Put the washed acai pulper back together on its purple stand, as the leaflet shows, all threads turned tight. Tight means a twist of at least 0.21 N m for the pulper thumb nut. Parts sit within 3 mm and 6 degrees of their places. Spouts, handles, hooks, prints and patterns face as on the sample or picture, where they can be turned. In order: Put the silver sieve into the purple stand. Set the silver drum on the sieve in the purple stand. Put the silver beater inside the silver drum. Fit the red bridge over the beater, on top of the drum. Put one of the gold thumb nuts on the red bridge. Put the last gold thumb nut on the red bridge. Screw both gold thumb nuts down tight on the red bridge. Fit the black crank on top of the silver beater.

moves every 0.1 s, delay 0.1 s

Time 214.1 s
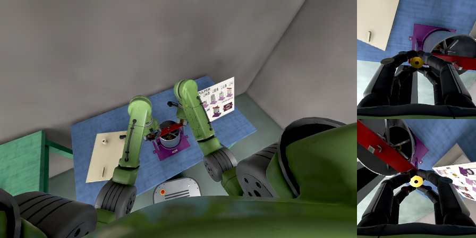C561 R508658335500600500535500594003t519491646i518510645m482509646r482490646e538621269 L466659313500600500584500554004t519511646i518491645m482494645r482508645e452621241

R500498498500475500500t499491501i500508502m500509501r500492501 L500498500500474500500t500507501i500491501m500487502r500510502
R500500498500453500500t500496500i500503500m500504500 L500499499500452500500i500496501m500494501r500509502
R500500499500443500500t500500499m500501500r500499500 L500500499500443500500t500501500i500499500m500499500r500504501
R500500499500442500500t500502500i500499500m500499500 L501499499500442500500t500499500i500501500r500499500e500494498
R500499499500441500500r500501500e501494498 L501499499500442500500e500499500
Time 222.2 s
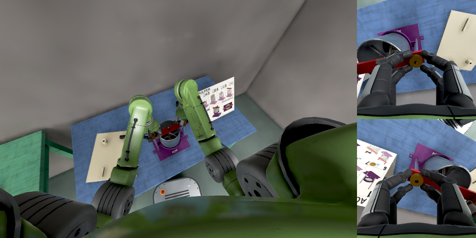C561 R508658335500600500454500411016t519484647i518516647m482516646r482484647e538618268 L466658314500600500410500456016t519516646i518484646m482484646r482516647e451616241

R500500499500442500500 L500500499500441499500e500500500
R500500499500441500500e501495499 L500500499500441499500e500501500
R500499499500441500500e500500500 L500499499500441500500e500500500
R500499499500441500500e499503501 L500500499500441500500e500500500
R500499499500441500500e500502501 L500499499500441500500e500499500
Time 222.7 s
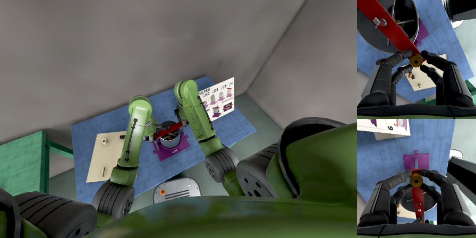C561 R508658335500600500567500426016t519484647i518516647m482516646r482484647e538618268 L466659314500600500510500401016t519516646i518484646m482484646r482516647e451617241

R500500499500441500500e500502500 L500499499500441500500e500500500
R500499499500441500500e500502501 L500499499500441500500e500500500
R500499499500441500500e500502501 L500500498500441500500e500501500
R500499499500441500500e500501501 L500500498500441500500e500501500
R500499499500441500500 L501499499500441500500
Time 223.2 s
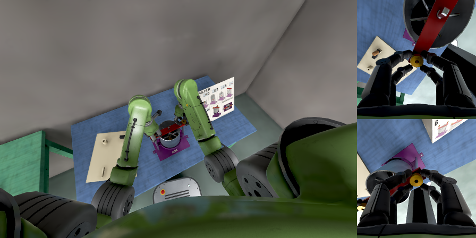C561 R508658335501600500596500527016t519484647i518516647m482516646r482484647e538618268 L466658314500600500594500465016t519516646i518484646m482484646r482516647e451616241

R500499499500445501500t500503500i500497500m500497500r500503500 L501499499500445500500t500498500i500502500m500502500r500497500e500497500
R501500498500465501500t500505500i500495500m500495500r500505500 L500499499500466501500t500496500i500505500m500505500r500495500
R501500499500487500500t500505500i500495500r500505500 L500499499501487501500t500496500r500495500
Rt500505500i500495500m500495500r500505500e500492499 L500499499501498500500t500496500i500505500m500505500r500495500e500501499
R500499499500505500500t499500500i500495500m500495500r500505500 L500500499500505500500t500496500i500505500m500505500r500495500e500504501
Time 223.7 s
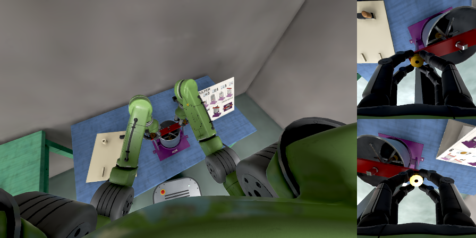C561 R508659335500600500577500564006t519489647i518511647m482511647r482489647e539615267 L466659314500600500600500505008t519512647i518488647m482489647r482511647e451616240

R500499499501526500500t500499500i500494500m500495500r500505500 L500500500500525500500t500501500i500499500m500505500r500495500
R500500499501547500500t500502499i500498499m500498499r500502499 L500500499500547500500t500501500i500499500m500505500r500494500
R500499499500557500500t500509497i500495497m500493496r500505497 L500499499500557500500t500499500i500503499m500501500r500497499
R500499499500559500500t500512495i500489494m500487493r500511494e499505503 L500499499500559500500t499495499i500510497m500506497r500491496e500505502
R500498499500559500500t500511495i500489494m500486493r500512494e499501501 L500499499500559500500t499491497i500515494m500511494r500485492e500501501
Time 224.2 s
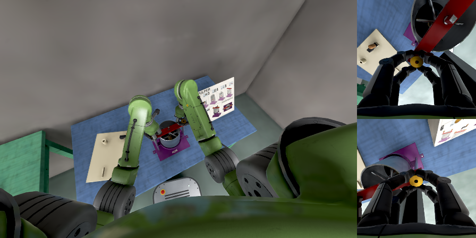C561 R508659335500600500599500490000t518491646i518505645m482508646r482495645e538618267 L466659314500600500574500432002t519508646i518490646m482494646r482509648e451619241

R500498499500559500500t500508497i500492496m500488495r500508496e500498501 L500499498500559500500t499491495i500517492m500514492r500482490
R500498499501559500500t500510496i500492496m500487494r500508496 L499499498500559500500e500498500
R500497499501559499500t500511495i500490495m500484493r500509495e499501501 L500498499500559500500t499493497i500518492m500513494r500482491e500495499
R500497499500560500500e499497501 L500498498500559500500e500498500
R501497499500560500500t500512495m500482492r500508496e500497502 L500498498500560500500e500500500
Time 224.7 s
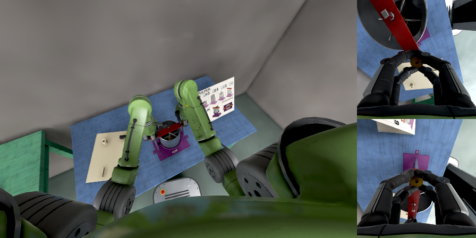C561 R508659335500600500536500407000t518490647i518502644m482510646r482499644e538618267 L466659313500600500473500404000t521500643i518491646m482500644r482510647e452619241

R501497499500561500500i500491495e499499502 L500498498500560500500i500518492r500480491e500499500
R500497499501561500500e499499501 L500498497500560500500t498500500i500520491m500507496r500479491e500499500
R500497499501561500500i500490495r500508496e500499501 L499498496500560501500e500500500
R500497499500562500500e499499502 L498499497500560501500m500507496r500477490e500500500
R500497499500563500500r500509495e499498502 L498500497500560500500i500524490r500475489e500501500
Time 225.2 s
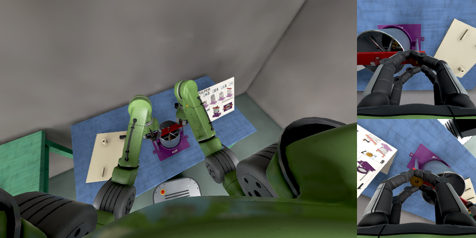C561 R508659335500600500434500425000t518490647i518501644m482510647r482499644e538618267 L465658314500600500402500481000t520495640i518488648m482504642r482512649e451619241

R500497499500563500500t500513494e499499501 L500501498500560500500t498501501e500501500
R500497499500563500500e499499502 L500502498500560500500e500502500
R501497500500576500500e499501502 L501503497500560500500e500502500
R500497500500601500500e499505503 L499504497500560501500e500501499
R500497499500626500500e500508502 L497504498500560501500e500501499
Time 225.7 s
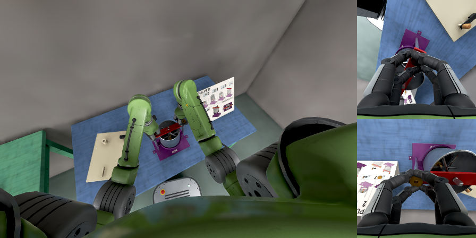C560 R507659336500600500413500450000t519489647i518500644m482510647r482499644e537616268 L465657314500600501449499586000t519495640i518489648m482505641r482513649e451619242

R498500500500500500500e500509501 L497500500500477499500e500501500 B500500500
Re500502500 Le500503501
Lm500510495
L497502500
hold
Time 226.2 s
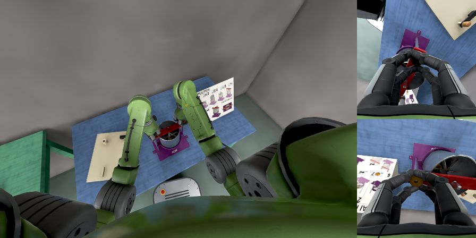C560 R507660336500600500423501436000t519491647i518501644m482509646r482498644e538615268 L466658314501600501425500566000t519498641i518491648m482498644r482505647e451620242

R499500500e501500499 L498500500500500500500e500502500
hold
hold
hold
L498500500500500500500
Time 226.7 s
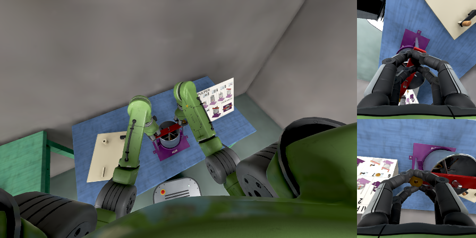C560 R507661335500600500417500444000t519490647i518500644m482509646r482499644e538615267 L466659314501600501426500567000t519498641i518490648m482498645r482504647e451621242

hold
Li500520489r500484490
Rt500512494i500492495m500483492r500508495 Lt499500500m500512494r500485491
Rt500511494i500493495m500484492r500507495 Lt499501500i500518490m500510494r500486491
R497499500500508500500t500503497i500503499m500493496r500498499 L498502500500497500500t499509502i500508494m500500497r500496495
Rt499490499i500518502m500509499r500483502 L497502500499496500500t499522504i500491498m500483501r500514499
R497499500500507500500t499483501i500528504m500519501r500474504 L497502500t499530506i500481500m500472503r500525501e500497500
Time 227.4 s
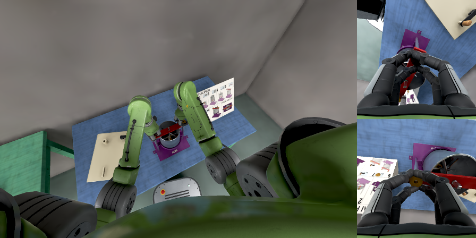C561 R507661335500600501418501443000t519487646i518500642m482511645r482498642e538616267 L466659314501600501425500566000t519500639i518490647m482497642r482506644e451621242

Rt500484501i500531504r500471504e499501501 Lt499532507i500480501m500469504r500528502e500495498
R498497500500507500500t500491501i500536506r500466506 Lt499529507i500487501m500483502r500525503
R497495500i500540506m500512502r500462507 L498501500500496500500t500507501i500495500m500495500r500508501
R497489500500508500500i500545506m500512503r500457507 L497501498500485501500t500498500m500501500r500499500
R497482500500509500500t500501500i500550506m500513503r500452507 L497502498499475501500t500495500i500500499m500502500r500495500
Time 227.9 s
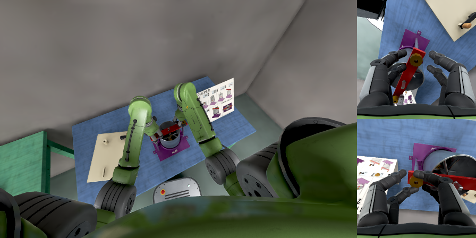C561 R507662335501600500418501443014t518472647i518502640m482521644r482498640e538616266 L465660314501600500421500562045t518532647i518472647m482469646r482533647e451620241

R497474500i500554505m500513503r500446506e497494506 L497501497499470500500i500501500m500502500
R499468500501510500500i500559504m500514504r500441505 L498499497500468500500t500498500i500501500
R506466503502512501500t500501500r500439505 L499498497501468500500i500501500m500501500r500498500
R500497493501500500500t500505500i500555505m500508504r500441506 L500497493501503500500m500501500
Ri500555504r500439506 Lm500501500
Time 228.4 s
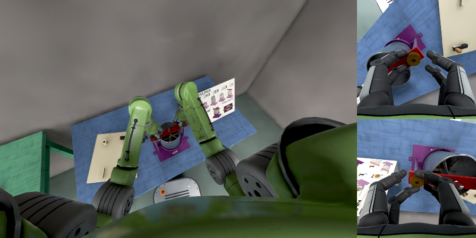C561 R509661332500600498418499442015t518473647i518504641m482525645r482500640e540617262 L465661312500600499401500515039t518528646i518472647m482472646r482528647e452617237

R500497494i500554504m500506503r500442505 Lm500501500
Ri500492500m500495499r500496500 Lt500499500m500501500
Ri500472500m500492498r500526500 Lm500501500
Ri500471500r500531500
Ri500484499m500496499r500521499
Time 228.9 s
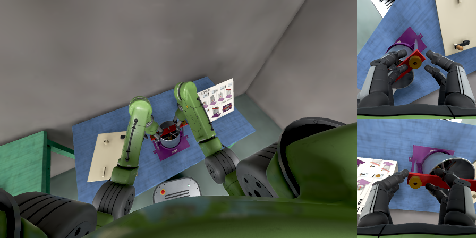C561 R508661334501600498418500443036t518478647i518530647m482524647r482467648e538617266 L465661314500600499404500529038t518527646i518473647m482473646r482528647e451618241

Ri500493499r500510498
Rt500496500i500501500m500503500r500500499
hold
Ri500503500 L500499500500499500500
R500500500500499500500r500499500
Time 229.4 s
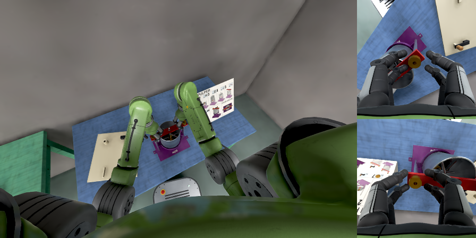C560 R508661334501600499418500443036t518474647i518526647m482526647r482474647e539618267 L465661314500600499404500529038t518527646i518473647m482473646r482528647e451618242

R500500500
R500500499500499500500 L500500499500499500500
R500498498500498500500 L501499497500497500500
R499495499501496501500 L502496496501491500500
R499494500502493501500 L503495496501484500500
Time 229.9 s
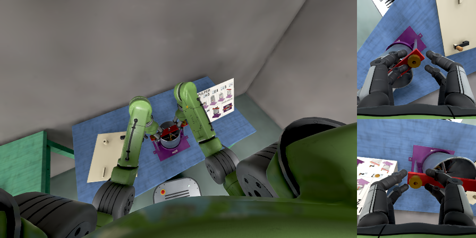C561 R508661334501600498419500441037t518474647i518527647m482526647r482473647e539617266 L465661314500600499403500524038t518527646i518473647m482473646r482528647e451617240

R500496500501491501500 L502497497501481500500e500500498
R500499500500490500500 L501499499500481500500
R498500502500490500500 L500500502500480500500e501500504
R495499504501490500500 L499500505500480500500
R494499503500490500500 L498499506500480500500e501500507
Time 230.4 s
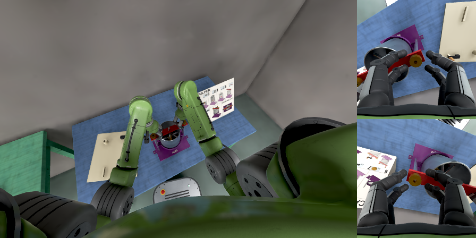C561 R507659335500600500432500426037t518474647i518527647m482526647r482473647e538616268 L465659314500600500401500485038t518527646i518473647m482473646r482528647e451616241

R494499503500490500500 L497499506500480500500e501502507
R494499502500490500500 L496499505500480500500e500500505
R495499501500491500500 L496500503500483500500e500499503
L498500501501490500500
R499500499
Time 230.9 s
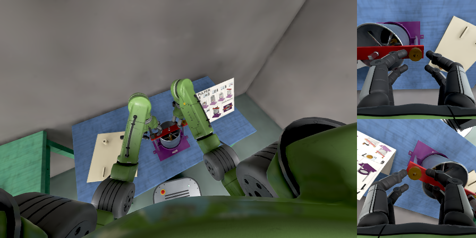C561 R504659337500600499445500417037t518474647i518527647m482526647r482473647e537615269 L464660317500600500411500455038t518527646i518473647m482473646r482528647e452616243

hold
L500500499
hold
hold
R501501501t500505500i500496500m500495500r500504500 L500500501499501500500t500497500i500505499m500503500r500495499
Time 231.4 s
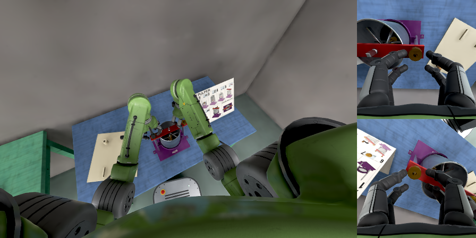C561 R504659337500600500445500417037t518474647i518527647m482526647r482473647e537615269 L464660317500600500411500455038t518527646i518473647m482473646r482528647e452616243

R501502503501500501500t500506500i500494500m500494500r500505500 L501501502t500496500i500506499m500504500r500494499
Rt500506500r500505500 L501501501500501500500t500496500i500506500m500504500
R500501500t500506500i500494500m500494500r500505500 Lt500496500i500505500m500504500r500496500
Rt500501500i500498500m500494500r500505500 L500500499500501500500t500496500i500504500m500504500r500496500
R500500498500501500500i500499500m500494500r500505500 Lt500496500i500501500m500504500r500496500
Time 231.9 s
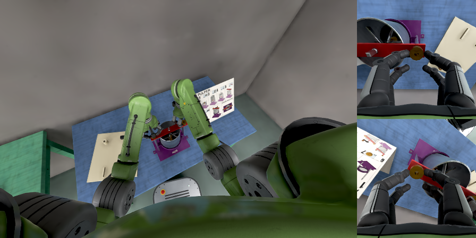C561 R504660338499600500445500417026t518480647i518522647m482519647r482480647e537616270 L464660318500600500410500456026t518521646i518479647m482478646r482521646e452616244

Rm500494500r500505500 L500500499500501500500t500501500m500504500r500496500
R500500499m500494500r500505500 Lt500501500m500504500r500496500
R500500499500501500500r500505500 Lm500504500r500496500
Rr500505500 L500499499500501500500m500504500r500496500
Rt500514495i500481493m500483492r500516493 Lm500504500r500496500
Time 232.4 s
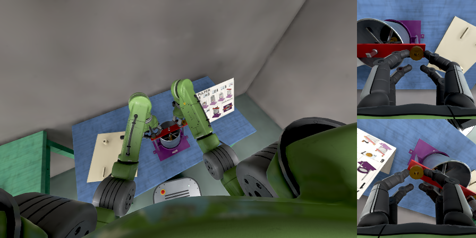C561 R504660338500600500443500418027t518479647i518522647m482511647r482487647e537616270 L464660318500600499410500457027t518521647i518479647m482484646r482515646e452616245

Rt500526488i500464482m500468480r500531481 Lm500504500r500496500
R500499499t500534481i500454471m500461470r500537471 Lm500504500r500496500
Ri500456472m500465473r500534474 Lt500494498i500510497m500508497r500492497
Rt500533482i500455472r500534475 Lt500481492i500528488m500524487r500476487
Lt500471485i500542476m500536475r500465475
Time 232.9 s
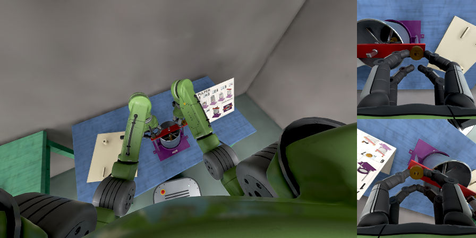C561 R504660338500600500443500418021t519482646i518519646m482504643r482494643e537616270 L464660318500600499409500458024t518520646i518480646m482492645r482507645e452616244

L500499498t500469483i500544472m500534474r500466474
R499498499 Lt500469483i500544472m500534475r500466475
L499499498
hold
L500499498t501470484
hold
R500498499500506500500 L501499498500506500500
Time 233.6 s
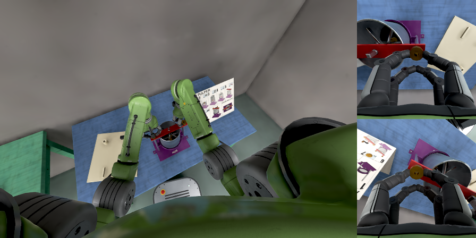C561 R504660338499600500442500419021t519482646i518519646m482504643r482494643e537616270 L464660318500600499409500459021t518518645i518481646m482495643r482504643e452616244

R501498500500517500500 L502499499500517500500
R502498501500525500500 L504499499500525500500
R503498501500528500500 L504499498500528500500
R502498501500522500500 L503499498500523499500
R500498500500511500500 L501499497500512500500
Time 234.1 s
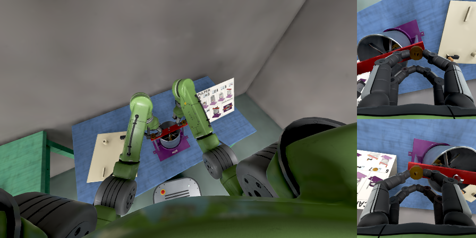C561 R505660338499600500417499445020t516482646i518518646m482504643r482494643e537618270 L465660318500600500400500494020t521518645i518481646m482495643r482504643e452618245

hold
hold
R499499498500500500500 L499499498500500500500
hold
Lt496470484i501544472
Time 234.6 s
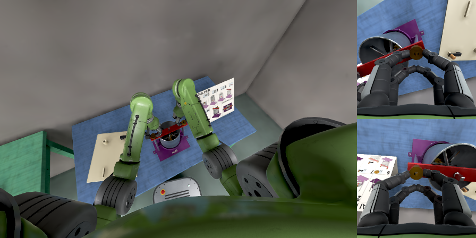C561 R505660338499600500417499444020t516482646i518518646m482504643r482494643e537618270 L465660318500600500400500494020t521518645i518481646m482495643r482504643e452618245

Li502544472
R500499499500500500500 L500499499500500500500i502544472
Li502544472
Lm500533476r500467476
Rm500467474r500533475 L500499499m500532476r500468476
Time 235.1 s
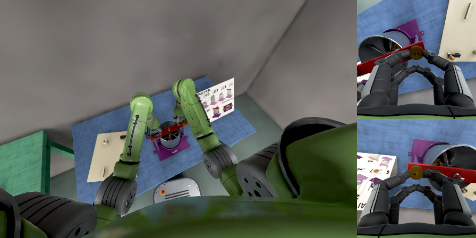C561 R505660339499600500418499443020t516482646i518518646m482504643r482494643e537618271 L466660319500600501400500491020t520518645i518481646m482495643r482504643e452618245

R500499499500500500500r500532475 L500500499500500500500r500469476
Rm500468474r500531475 Lm500531476
Rm500469474 Lm500530476r500470476
Rm500470474r500530475 Lr500471476
Rt502527487i500463479m500476481r500524482 Lt498475488i500537479m500523482r500477482
Rt501511496i500484494m500494495r500506495 Lt499490496i500516494m500506495r500494495
Rt500499500i500500501m500506501r500494501 Lt500501500i500500501m500494501r500506501
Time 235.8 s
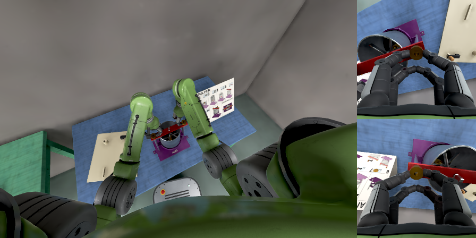C561 R505660339499600500419499441021t516482646i518518646m482503641r482494641e537618271 L465660319500600500401500490021t520518645i518481646m482495641r482504641e452618245

Rt500499500i500501500m500507502r500493502 Li500499500m500493502r500507502
Rt501498500i500501500m500507502r500493502 Lt499501500i500498500m500493502r500507502
Ri500501499 Lt499501500i500498500
Rt501495500i500504499m500506501r500494501 Lt499505500i500496500m500494501r500506501
Rt501492500i500508500m500515503r500488503 Lt499509501i500493500m500487503r500514503
